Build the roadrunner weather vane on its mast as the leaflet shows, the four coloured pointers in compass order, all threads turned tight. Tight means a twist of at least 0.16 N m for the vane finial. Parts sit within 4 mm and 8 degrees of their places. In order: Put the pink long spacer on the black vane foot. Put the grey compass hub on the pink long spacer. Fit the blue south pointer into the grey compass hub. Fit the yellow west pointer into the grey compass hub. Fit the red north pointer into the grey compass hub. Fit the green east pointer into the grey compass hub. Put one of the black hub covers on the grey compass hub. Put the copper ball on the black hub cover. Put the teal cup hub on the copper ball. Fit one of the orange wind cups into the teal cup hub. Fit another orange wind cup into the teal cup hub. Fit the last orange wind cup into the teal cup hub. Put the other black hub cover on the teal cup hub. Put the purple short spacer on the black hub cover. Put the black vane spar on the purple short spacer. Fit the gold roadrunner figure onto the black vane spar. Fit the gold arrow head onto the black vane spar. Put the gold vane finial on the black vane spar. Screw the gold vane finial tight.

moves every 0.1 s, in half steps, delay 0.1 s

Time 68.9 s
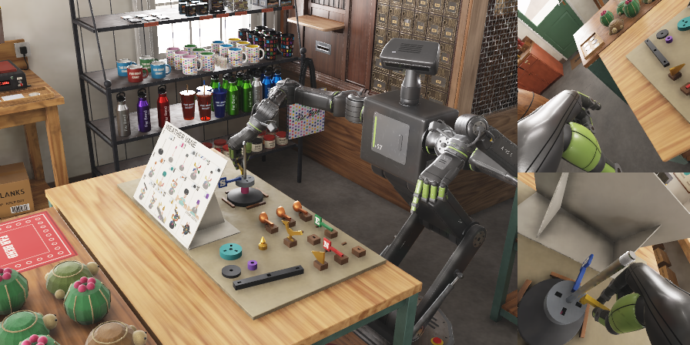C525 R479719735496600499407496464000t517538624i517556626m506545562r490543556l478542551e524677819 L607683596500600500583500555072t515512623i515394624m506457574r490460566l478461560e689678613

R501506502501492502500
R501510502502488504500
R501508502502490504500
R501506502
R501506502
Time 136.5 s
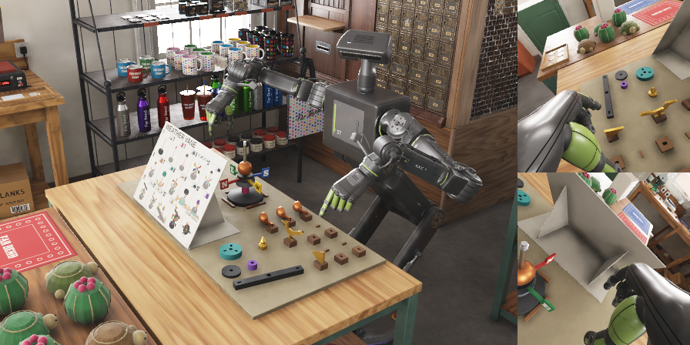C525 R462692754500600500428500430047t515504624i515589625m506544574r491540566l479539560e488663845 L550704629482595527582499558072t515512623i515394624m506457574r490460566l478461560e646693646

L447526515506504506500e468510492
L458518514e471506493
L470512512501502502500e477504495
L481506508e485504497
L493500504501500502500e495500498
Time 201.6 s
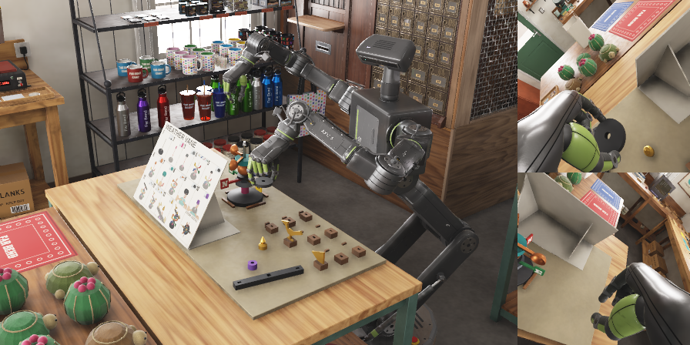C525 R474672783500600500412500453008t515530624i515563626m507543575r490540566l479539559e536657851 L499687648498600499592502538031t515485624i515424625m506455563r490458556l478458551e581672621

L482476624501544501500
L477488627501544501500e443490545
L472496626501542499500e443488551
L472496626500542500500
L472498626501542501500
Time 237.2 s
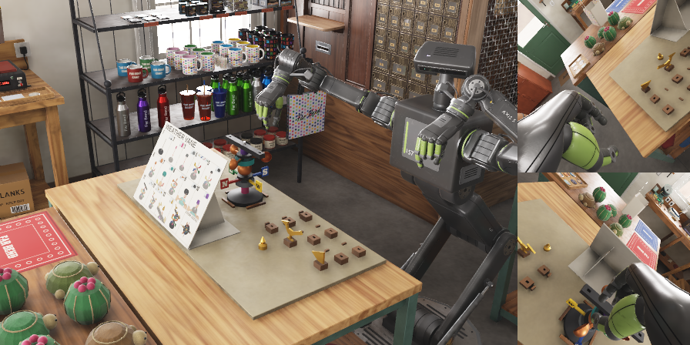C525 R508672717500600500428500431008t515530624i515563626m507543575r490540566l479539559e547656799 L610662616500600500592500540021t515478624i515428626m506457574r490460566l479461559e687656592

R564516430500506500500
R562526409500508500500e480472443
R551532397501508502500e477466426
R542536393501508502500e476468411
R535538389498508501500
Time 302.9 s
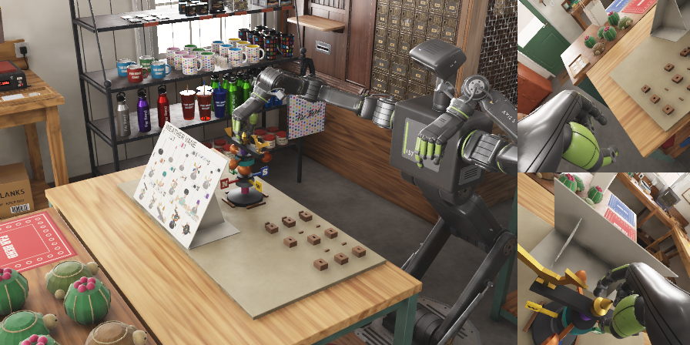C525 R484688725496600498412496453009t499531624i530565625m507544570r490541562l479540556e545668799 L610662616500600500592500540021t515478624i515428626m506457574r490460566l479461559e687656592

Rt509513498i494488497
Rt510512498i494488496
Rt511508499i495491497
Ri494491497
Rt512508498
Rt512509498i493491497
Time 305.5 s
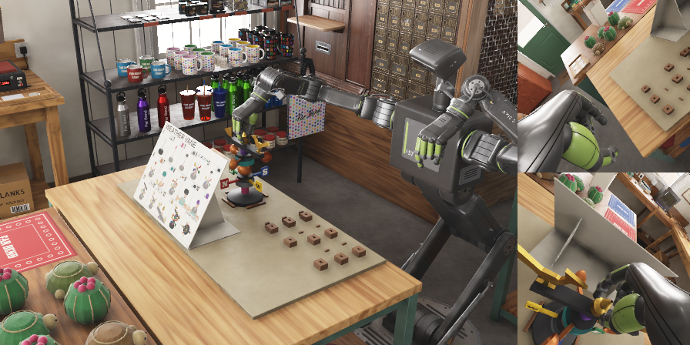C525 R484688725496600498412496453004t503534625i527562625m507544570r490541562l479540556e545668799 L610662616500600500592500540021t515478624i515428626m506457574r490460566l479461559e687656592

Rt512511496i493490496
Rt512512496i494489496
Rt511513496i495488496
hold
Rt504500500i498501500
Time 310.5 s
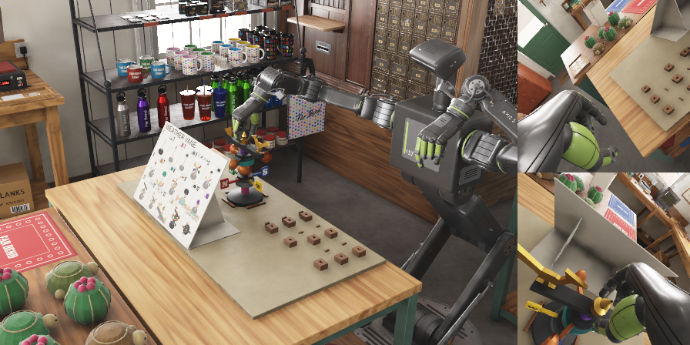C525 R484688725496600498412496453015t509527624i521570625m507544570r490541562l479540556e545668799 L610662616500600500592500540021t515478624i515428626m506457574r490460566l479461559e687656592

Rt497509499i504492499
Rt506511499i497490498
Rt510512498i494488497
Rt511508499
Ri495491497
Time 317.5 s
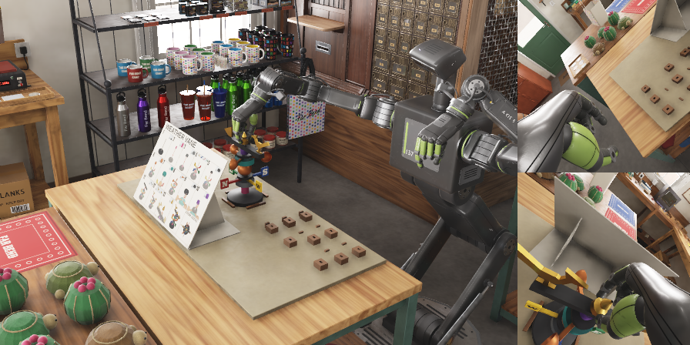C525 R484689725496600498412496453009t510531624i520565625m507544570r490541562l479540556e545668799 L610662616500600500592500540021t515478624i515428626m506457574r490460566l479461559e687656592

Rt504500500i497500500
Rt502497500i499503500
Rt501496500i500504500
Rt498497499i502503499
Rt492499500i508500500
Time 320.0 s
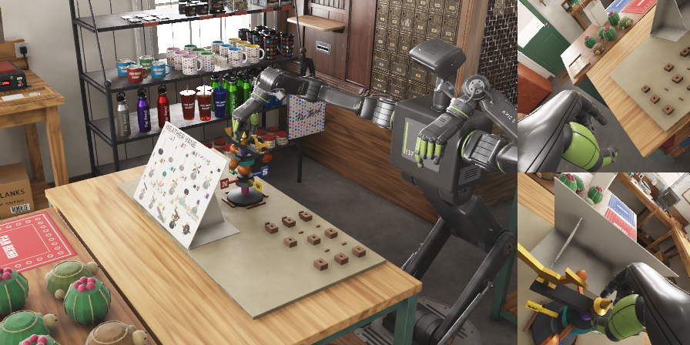C525 R484688725496600498412496453015t515527624i515570625m507544570r490541562l479540556e545668799 L610662616500600500592500540021t515478624i515428626m506457574r490460566l479461559e687656592

Rt485506500i513494500
Rt489508499i510492499
Rt497509499i504492499
Rt505511499i497490498
Rt509512498i493488497
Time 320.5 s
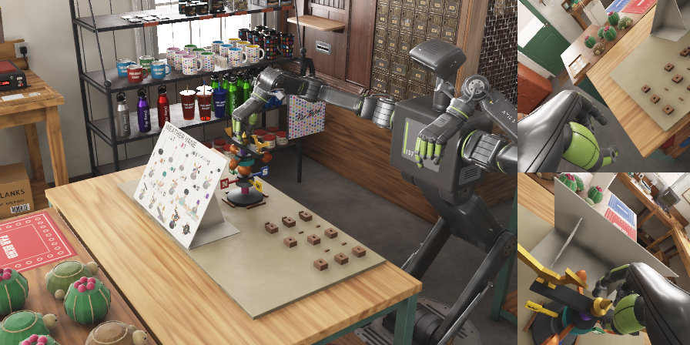C525 R484688725496600498412496453004t499534624i531563624m507544570r490541562l479540556e545668799 L610662616500600500592500540021t515478624i515428626m506457574r490460566l479461559e687656592

Rt511508500i494491498
R502498500t511508499
Rt511508499i495491497
Rt511509497i494491496
Rt512509497i493491496
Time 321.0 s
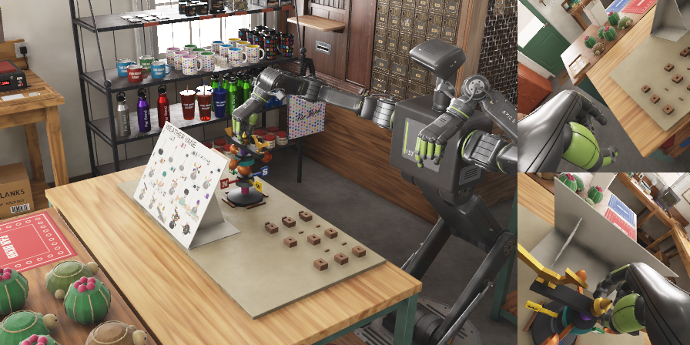C525 R484688725496600498412496453004t503534624i527562625m507544570r490541562l479540556e545668799 L610662616500600500592500540021t515478624i515428626m506457574r490460566l479461559e687656592

Rt513510497i494490496
Rt512511496i495489496
Rt511513496i496489496
Ri497488496
Rt504500500i497500500
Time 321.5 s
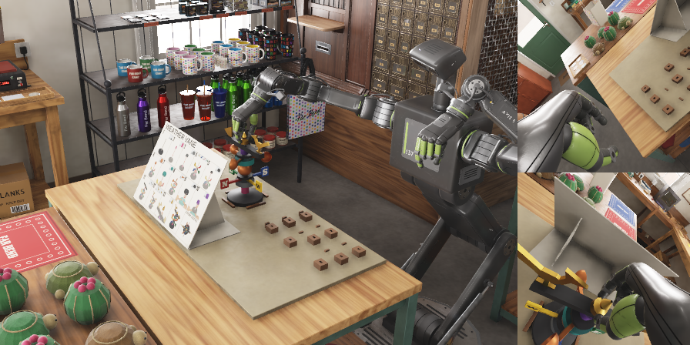C525 R484689725496600498412496453010t512530624i518566625m507544570r490541562l479540556e545668799 L610662616500600500592500540021t515478624i515428626m506457574r490460566l479461559e687656592

Rt502497500i498503500
Rt501496500i499504500
Rt497497499i503502499
Rt491500499i509500499
Rt486504500i514496500
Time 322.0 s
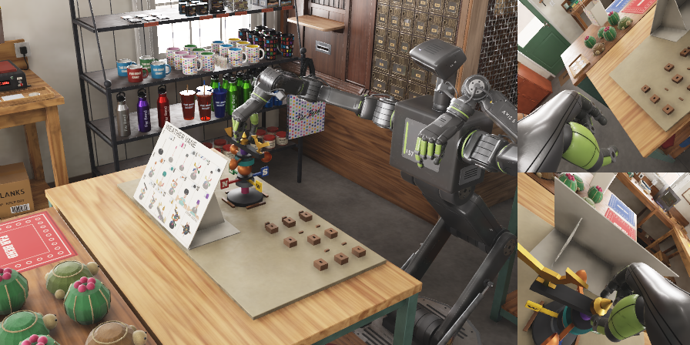C525 R484688725496600498412496453016t515526624i516570625m507544570r490541562l479540556e545668799 L610662616500600500592500540021t515478624i515428626m506457574r490460566l479461559e687656592

Rt486507500i513493500
Rt493508500i506492500
Rt502511499i499490498
Rt509513499i494488498
Rt510512498i494488497
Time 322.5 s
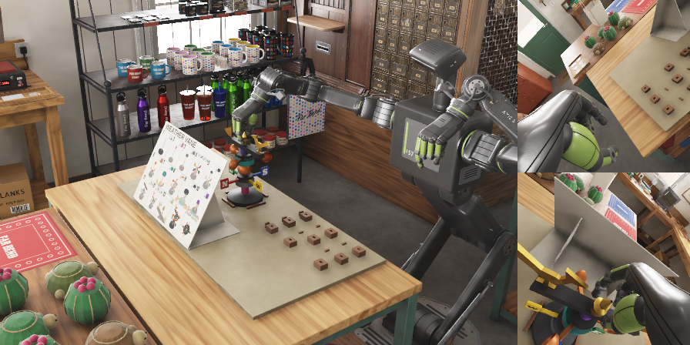C525 R484689725496600498412496453003t500535624i530561624m507544570r490541562l479540556e545668799 L610662616500600500592500540021t515478624i515428626m506457574r490460566l479461559e687656592

Rt511508499i495491497
Rt511508499i494492497
Rt512508498i494492496
Rt512509497i493491496
Rt512510496i494490496
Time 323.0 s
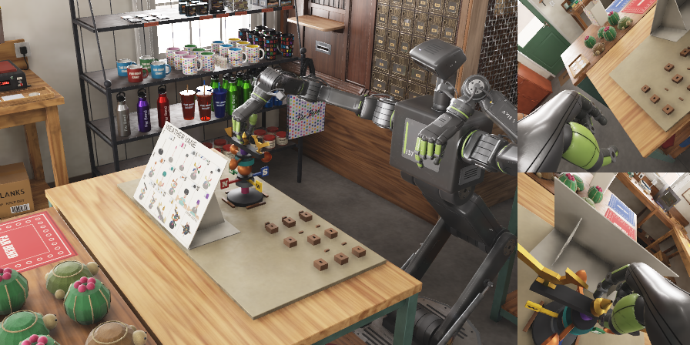C525 R484689725496600498412496453005t504533625i526563625m507544570r490541562l479540556e545668799 L610662616500600500592500540021t515478624i515428626m506457574r490460566l479461559e687656592

Rt512511496i494490496
Rt512513496i495489496
Ri496488496
Rt508514496
Rt502499500i498501500
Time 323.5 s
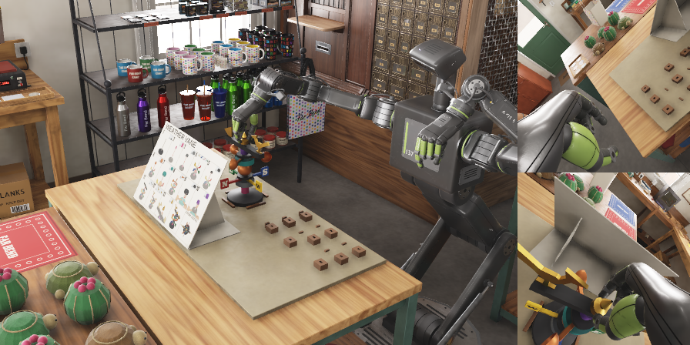C525 R484689725496600498412496453011t513530624i517567625m507544570r490541562l479540556e545668799 L610662616500600500592500540021t515478624i515428626m506457574r490460566l479461559e687656592

Rt501496500i499504500
Rt498496500i501504500
Rt493499500i506501500
Rt487503500i512497500
Rt485507500i514493500
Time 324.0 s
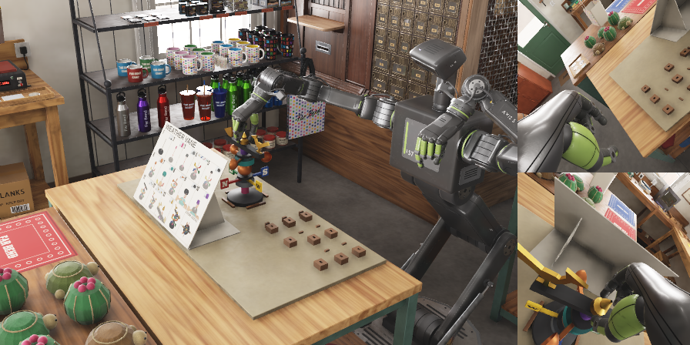C525 R484688725496600498412496453016t513526625i517571625m507544570r490541562l479540556e545668799 L610662616500600500592500540021t515478624i515428626m506457574r490460566l479461559e687656592

Rt491508499i510492499
Rt499509499i502492499
Rt507511499i496489498
Rt509512498i493488497
Rt511509499i494491497
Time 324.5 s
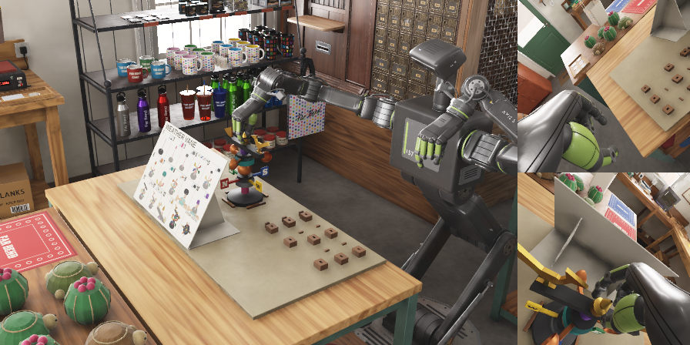C525 R484689725496600498412496453002t501535624i530561624m507544570r490541562l479540556e545668799 L610662616500600500592500540021t515478624i515428626m506457574r490460566l479461559e687656592

Rt511508499
Ri495491497
Rt512509497i494491496
Rt512510497i493491496
Rt513511496i493490496
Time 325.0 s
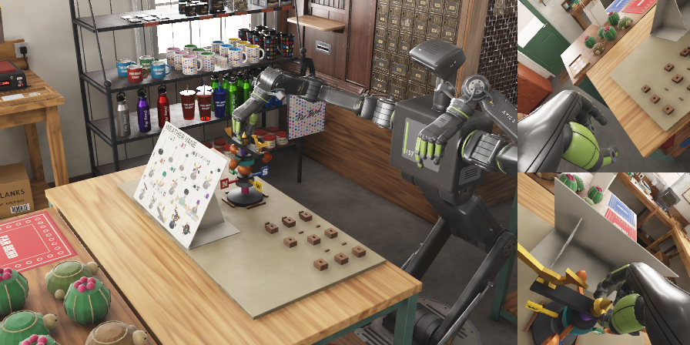C525 R484688725496600498412496453005t504533625i526563625m507544570r490541562l479540556e545668799 L610662616500600500592500540021t515478624i515428626m506457574r490460566l479461559e687656592

Rt512512496i494489496
Ri496488496
Rt508514496
Rt502500500i498501500
Rt501497499i499504500
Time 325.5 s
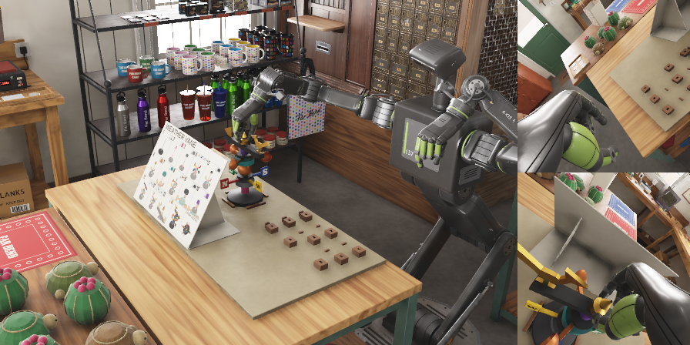C525 R484689725496600498412496453010t515530625i516567625m507544570r490541562l479540556e545668799 L610662616500600500592500540021t515478624i515428626m506457574r490460566l479461559e687656592

Rt500496500
Rt496498500i504502500
Rt489501500i510499500
Rt485505500i514495500
Rt487507500i512493500
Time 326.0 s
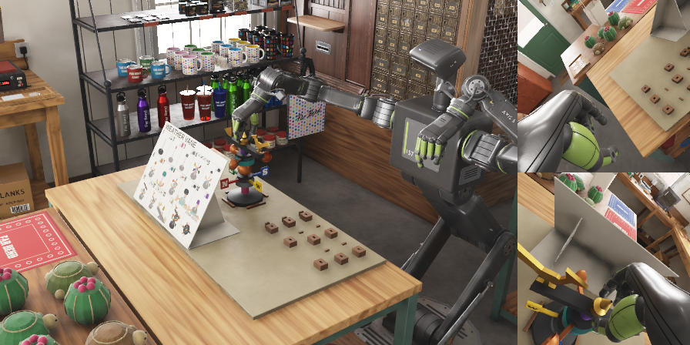C525 R484688725496600498412496453016t511527624i520570625m507544570r490541562l479540556e545668799 L610662616500600500592500540021t515478624i515428626m506457574r490460566l479461559e687656592

Rt495508499i505492499
Rt504511499i497490498
Rt509513498i493488497
Rt511509499
R502498500t511508499i495491497
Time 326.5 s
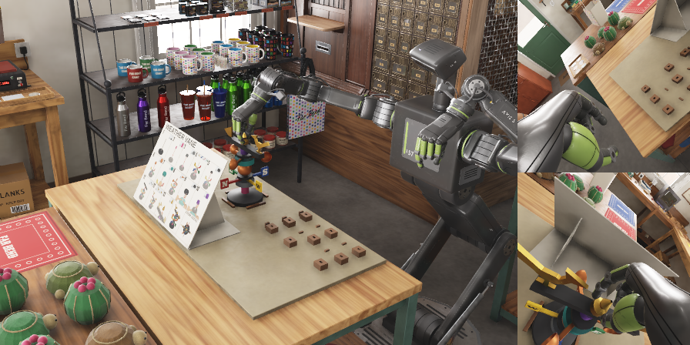C525 R484689725496600498412496453002t501536624i529561625m507544570r490541562l479540556e545668799 L610662616500600500592500540021t515478624i515428626m506457574r490460566l479461559e687656592

Rt511508499i495491497
Rt511509498i494491496
Rt512509497i494491496
Rt512510496i494491496
Rt512511496i494490496
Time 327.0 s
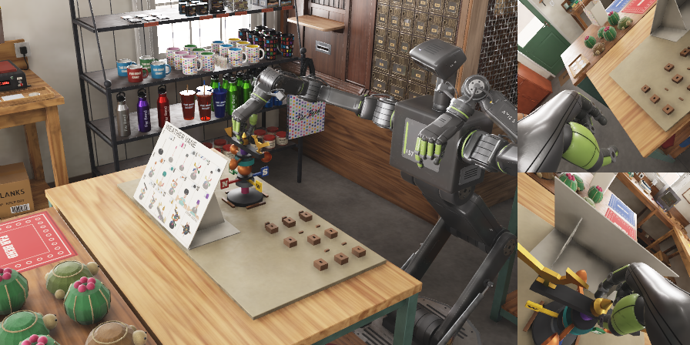C525 R484689725496600498412496453007t505532625i524564625m507544570r490541562l479540556e545668799 L610662616500600500592500540021t515478624i515428626m506457574r490460566l479461559e687656592

Rt511512496i495489496
Rt509513496i497488497
Rt503500500i497500500
Rt501498500i498503500
Rt500496500i499504500
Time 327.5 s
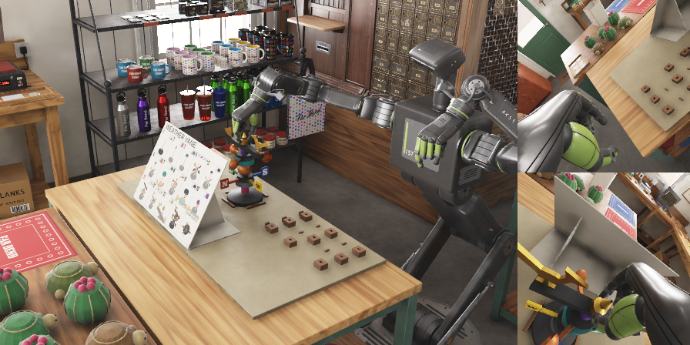C525 R484689725496600498412496453011t515530624i516567625m507544570r490541562l479540556e545668799 L610662616500600500592500540021t515478624i515428626m506457574r490460566l479461559e687656592

Rt498497499i502503499
Rt492499500i508500500
Rt487503500i513497500
Rt486507500i514493500
Rt492508500i508493500
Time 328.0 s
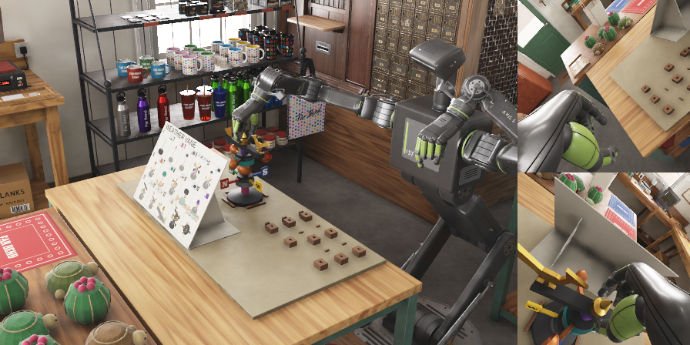C525 R484689725496600498412496453015t507527624i523570625m507544570r490541562l479540556e545668799 L610662616500600500592500540021t515478624i515428626m506457574r490460566l479461559e687656592

Rt500510500i500491499
Rt508512498i495488497
Rt510513498i494488496
Rt511508499i495491497
Ri494492497
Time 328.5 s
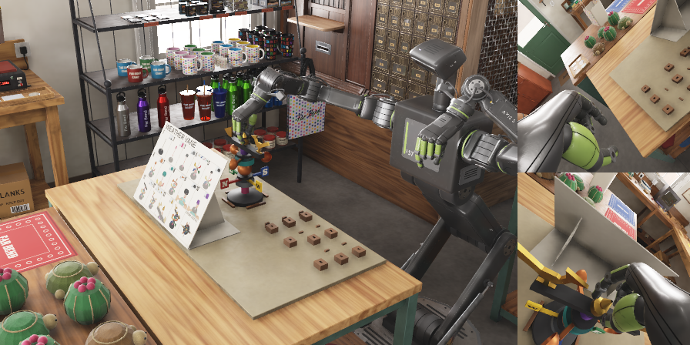C525 R484689725496600498412496453002t501536624i529561624m507544570r490541562l479540556e545668799 L610662616500600500592500540021t515478624i515428626m506457574r490460566l479461559e687656592

Rt511508498i494492497
Rt512509497i494492496
Rt512510496i494491496
Rt512511496i494490496
Rt511512496i494489496
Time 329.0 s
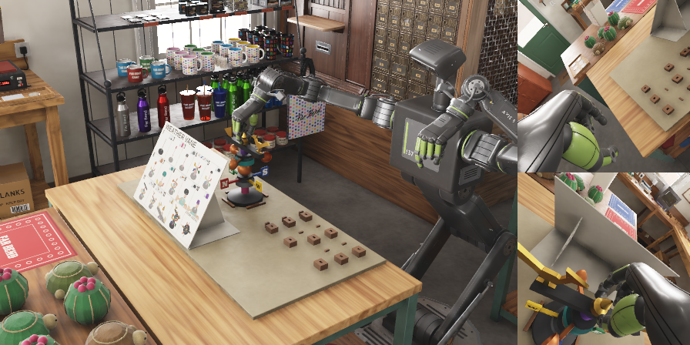C525 R484689725496600498412496453007t507532624i524564625m507544570r490541562l479540556e545668799 L610662616500600500592500540021t515478624i515428626m506457574r490460566l479461559e687656592

Ri495489497
Rt508514496
Rt502499500i498502500
Rt501496500i500504500
Rt499496500i501504500
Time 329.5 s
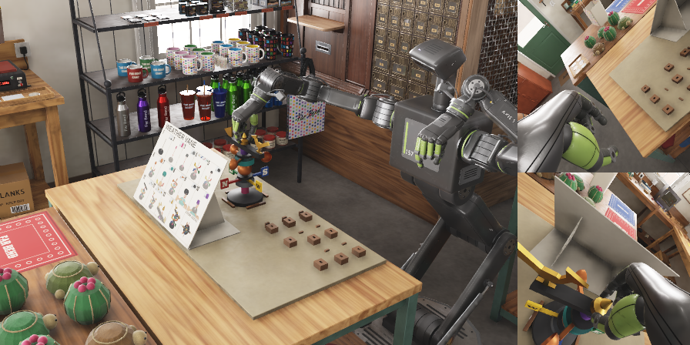C525 R484689725496600498412496453011t515530624i515567625m507544570r490541562l479540556e545668799 L610662616500600500592500540021t515478624i515428626m506457574r490460566l479461559e687656592

Rt494498500i505502500
Rt488502500i511498500
R502500500t485506500i514494500
Rt489508499i511492499
Rt497509499i503492499
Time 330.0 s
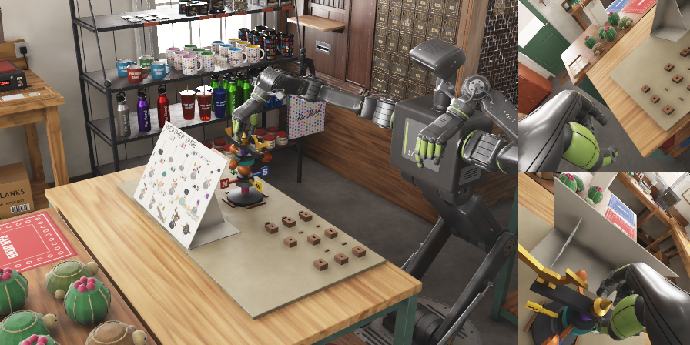C525 R484689725496600498412496453013t504528625i526568625m507544570r490541562l479540556e545668799 L610662616500600500592500540021t515478624i515428626m506457574r490460566l479461559e687656592

Rt505511499i496490498
Rt510512498i494488497
Rt512509499i495491497
Rt511508499
Rt511508499i494492497
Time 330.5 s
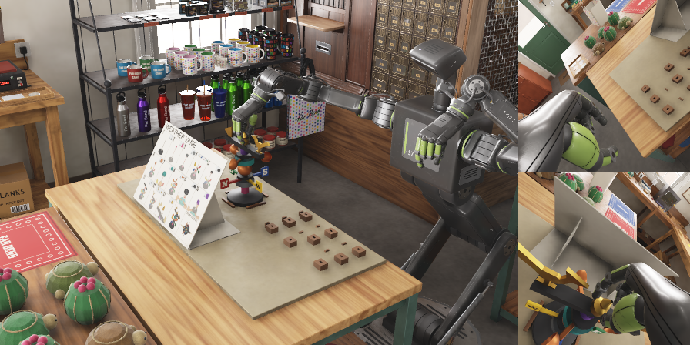C525 R484689725496600498412496453002t502535624i529561625m507544570r490541562l479540556e545668799 L610662616500600500592500540021t515478624i515428626m506457574r490460566l479461559e687656592

Rt511509498i494492497
Rt512509497i493491496
Rt512510496i493490496
Rt512511496
Rt511513496i496489496
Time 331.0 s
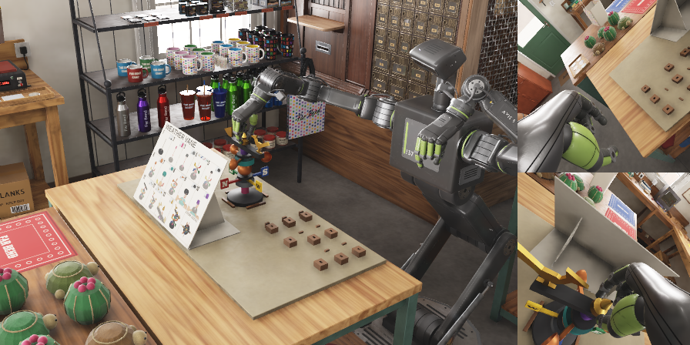C525 R484689725496600498412496453008t507531624i522565625m507544570r490541562l479540556e545668799 L610662616500600500592500540021t515478624i515428626m506457574r490460566l479461559e687656592

Rt511513496i497489496
Rt506500500i496501500
Rt506496500i498504500
Rt503495500i499505500
Rt498497500i503503500
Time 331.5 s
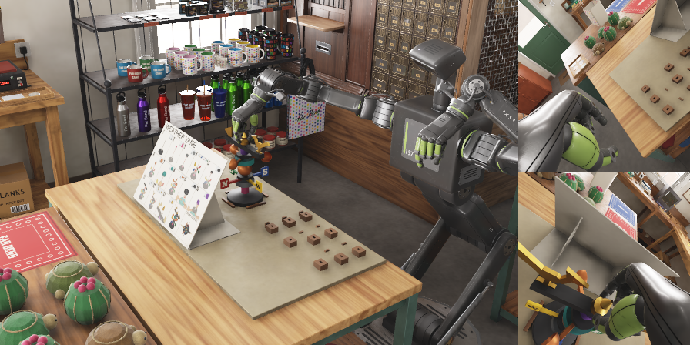C525 R484689725496600498412496452013t514529624i515568625m507544570r490541562l479540556e545668799 L610662616500600500592500540021t515478624i515428626m506457574r490460566l479461559e687656592

Rt491500500i509499500
Rt486505500i514495500
Rt486508500i513493500
Rt493508499i506493499
Rt502510499i499491498
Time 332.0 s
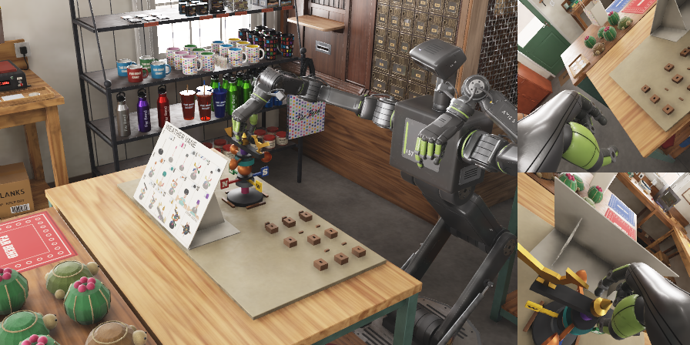C525 R484689725496600498412496453011t501530624i529567625m507544570r490541562l479540556e545668799 L610662616500600500592500540021t515478624i515428626m506457574r490460566l479461559e687656592

Rt509512499i494488497
Rt510512498i494488497
Rt511508499i495491498
Rt511508499i494492497
Rt512508498
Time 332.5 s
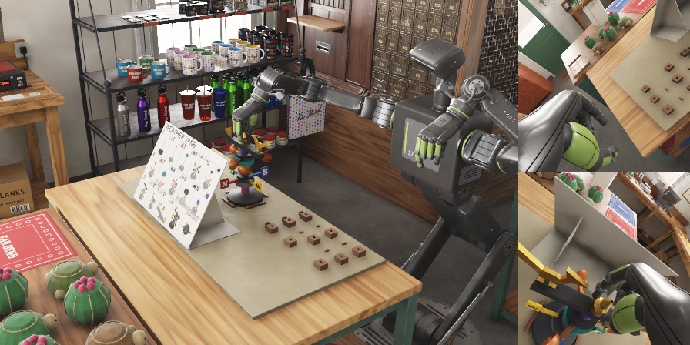C525 R484689725496600498412496453002t502535624i528561625m507544570r490541562l479540556e545668799 L610662616500600500592500540021t515478624i515428626m506457574r490460566l479461559e687656592

Rt513508498i494491496
Rt514509497i494491496
Rt514510497i493491496
Rt515511497i494491497
Rt516512497i495490497
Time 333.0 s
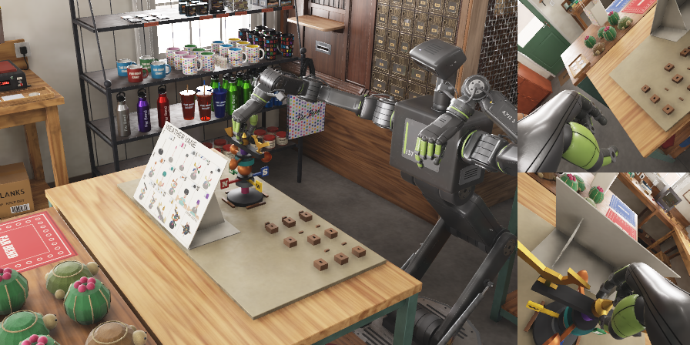C525 R484689724496600498412496452007t503532623i521564625m507544570r490541562l479540556e545668799 L610662616500600500592500540021t515478624i515428626m506457574r490460566l479461559e687656592

hold
Rt512508498i498494497
Rt511500500i498501499
Rt510495501i498505500
hold
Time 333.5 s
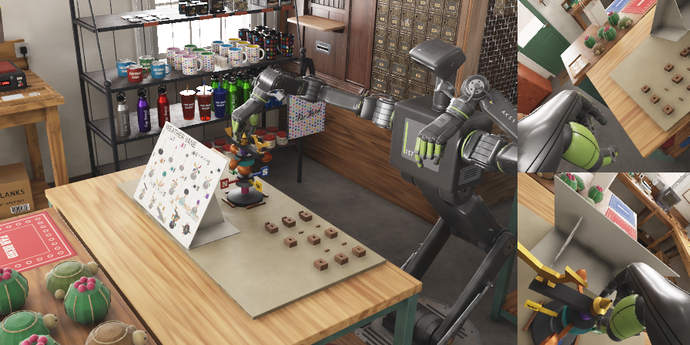C525 R484689725496600498412496452011t511530624i516568625m507544570r490541562l479540556e545668800 L610662617500600500592500540021t515478624i515428626m506457574r490460566l479461559e687656592

hold
Rt500499500
hold
hold
Rt500499500i500499500m500500502r500499501l500500501
Rt499498500r500500502l500499503
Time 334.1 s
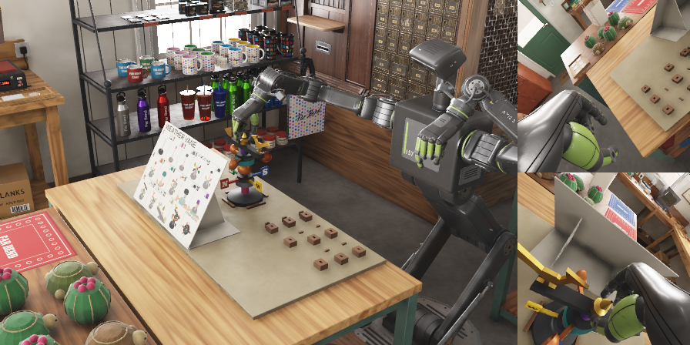C525 R484689725496600498412496453016t516526624i515571625m507544570r490541563l479540556e545668799 L610662616500600500592500540021t515478624i515428626m506457574r490460566l479461559e687656592

Rm500500502r500500502
R502500500502500499500m500500502r500500502
R500504500503500495500
R500504498503500495500t500505500i500497500m500499502r500499501
hold
Ri500497500
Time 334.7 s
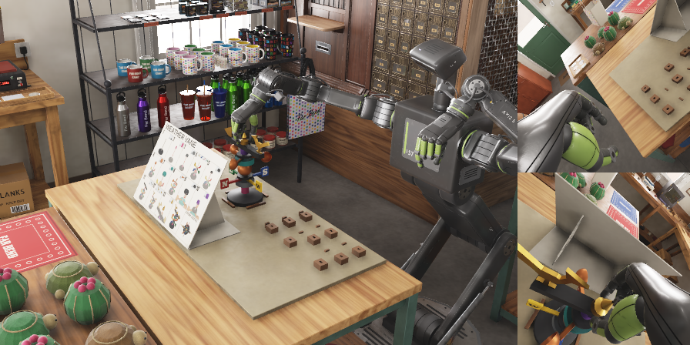C525 R484690725499600500412499453016t515525624i515570625m507544573r490541565l478539559e544668798 L610662616500600500592500540021t515478624i515428626m506457574r490460566l479461559e687656592

Rt500504500i500497500
Rt500499500i500496500
Rt500505499i500496499
R502500500t501515495i502487496m500500498r500501498l501500498
Rt502524492i503479493m500500497r500500497
Rt503525491i504478492m500500497r500500497l501500497
R502498499500500500500t501517495i502485496m500500497r500500497
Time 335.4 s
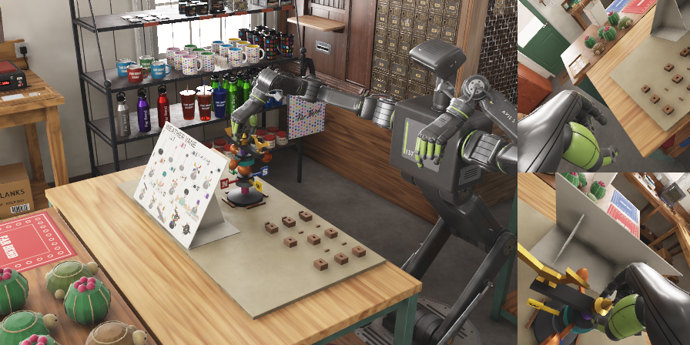C525 R484690725499600500412499453009t515530624i515566625m507544572r490541564l479539558e544668798 L610662616500600500592500540021t515478624i515428626m506457574r490460566l479461559e687656592

Rt501516495m500500497r500500497l500500498
Rt501518494i502483495m500500497r500500497l500500498
R502498500t502517495i503485495m500500497r500500497l500500498
R502498500500502500500t501511497i502490497m500500497l500501498
R502498500500508500500t501514496i502488496m500500497r500501497l500501498
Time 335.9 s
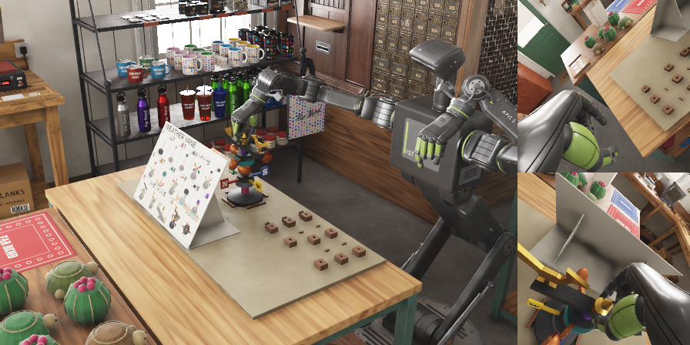C525 R484690725499600500412499453009t515530624i515566625m507544567r490540560l479540554e544668798 L610662616500600500592500540021t515478624i515428626m506457574r490460566l479461559e687656592

R502498500500510500500t501510497i501491498m500500497l500501498
R502498500500512500500m500501498
R502498500500512500500r499501499l500501499
R502498500500512500500
R502498500500512500500
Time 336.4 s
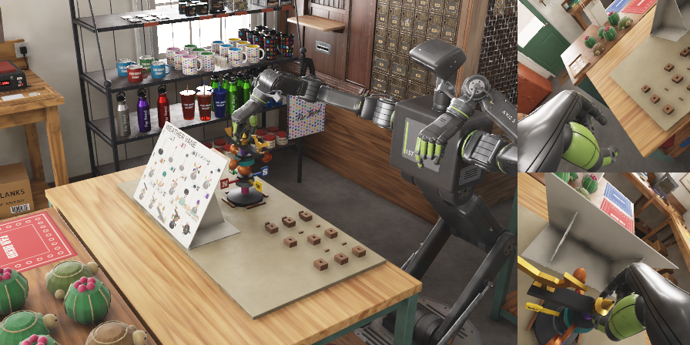C525 R484690725500600500408500461010t514530624i515566625m507544563r490541557l478541551e543668797 L610662616500600500592500540021t515478624i515428626m506457574r490460566l479461559e687656592

R502498500500512500500r500502499
R502498500500512500500t504513497i502489497
R502498500500512500500t505515496i502486496
R502498500500512500500t505518495i502484495
R502498500502512500500t506520493i502482494
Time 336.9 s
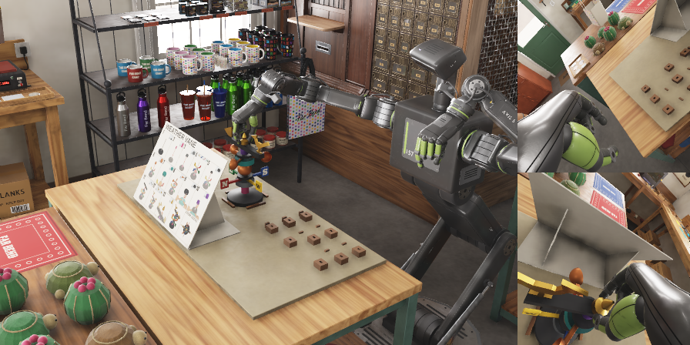C525 R484690725500600500404500471010t513530624i516566625m507545563r490543556l478542551e543667796 L610662616500600500592500540021t515478624i515428626m506457574r490460566l479461559e687656592

R502498500502512500500t506523492i502480493
R502498500500512500500t507524491i502479492
R501496502500510500500
R501496502500506500500t509523491
R501496502500506500500
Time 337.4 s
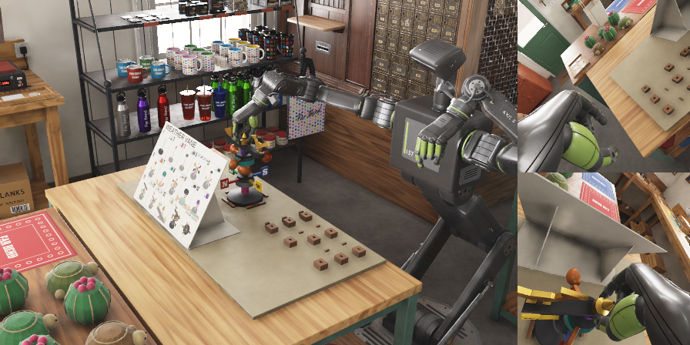C525 R484690724500600500402500481009t511531624i516565625m507545563r490543556l478542551e542667794 L610662616500600500592500540021t515478624i515428626m506457574r490460566l479461559e687656592

R501496502500506500500
hold
R501496502500504500500t510524492i503480493
R501496502500506500500
R503496503500506500500
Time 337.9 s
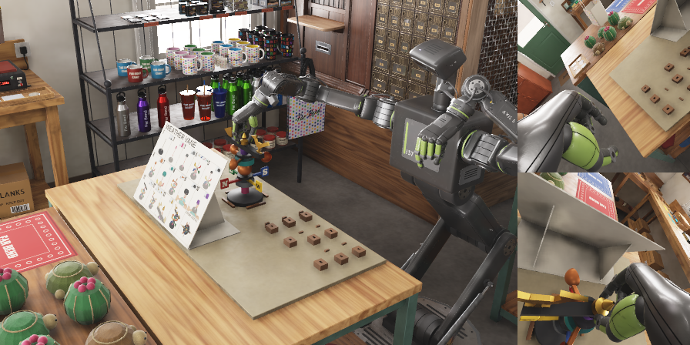C525 R484690724500600500401500484009t511530623i516565624m507545563r490543556l478542551e542666794 L610662616500600500592500540021t515478624i515428626m506457574r490460566l479461559e687656592

R501496502500506500500t511524491
hold
R502498500500506500500
hold
R502496500500504500500t512524491
